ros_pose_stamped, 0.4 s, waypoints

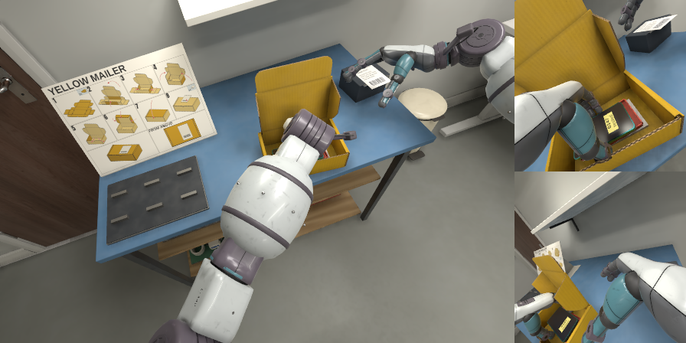R 843 -222 935, -11 82 -56, 99 13 0, 119, tips 21 -14 152, 30 129 154, 5 130 154. L 796 5 818, 4 0 -100, -99 14 -4, 72, tips 21 -11 153, 30 -103 155, 6 -104 155. Base. Camera 377 206 1426, 55 -8 -83, -33 -94 -12
right_pose: {position: {x: 0.8432, y: -0.2216, z: 0.9354}, orientation: {x: -0.580, y: -0.665, z: -0.310, w: 0.353}}
right_gripper: {position: 0.1190}
right_thumb: {thumb_x: 0.0213, thumb_y: -0.0140, thumb_z: 0.1518}
right_index: {index_x: 0.0301, index_y: 0.1292, index_z: 0.1535}
right_middle: {middle_x: 0.0054, middle_y: 0.1299, middle_z: 0.1542}
left_pose: {position: {x: 0.7962, y: 0.0045, z: 0.8175}, orientation: {x: -0.655, y: 0.756, z: -0.014, w: 0.013}}
left_gripper: {position: 0.0723}
left_thumb: {thumb_x: 0.0208, thumb_y: -0.0105, thumb_z: 0.1534}
left_index: {index_x: 0.0297, index_y: -0.1027, index_z: 0.1547}
left_middle: {middle_x: 0.0059, middle_y: -0.1037, middle_z: 0.1549}
base: {forward: 0.0000, left: 0.0000, turn_left: 0.000}

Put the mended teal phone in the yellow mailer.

right_pose: {position: {x: 0.8431, y: -0.2216, z: 0.9355}, orientation: {x: -0.580, y: -0.665, z: -0.310, w: 0.353}}
right_thumb: {thumb_x: 0.0213, thumb_y: -0.0137, thumb_z: 0.1512}
right_index: {index_x: 0.0302, index_y: 0.1295, index_z: 0.1534}
right_middle: {middle_x: 0.0055, middle_y: 0.1301, middle_z: 0.1541}
left_pose: {position: {x: 0.7925, y: 0.0049, z: 0.8725}, orientation: {x: -0.655, y: 0.756, z: -0.015, w: 0.013}}
left_gripper: {position: 0.0724}
left_thumb: {thumb_x: 0.0208, thumb_y: -0.0110, thumb_z: 0.1534}
left_middle: {middle_x: 0.0059, middle_y: -0.1044, middle_z: 0.1549}
base: {forward: -0.0001, left: 0.0000, turn_left: 0.000}
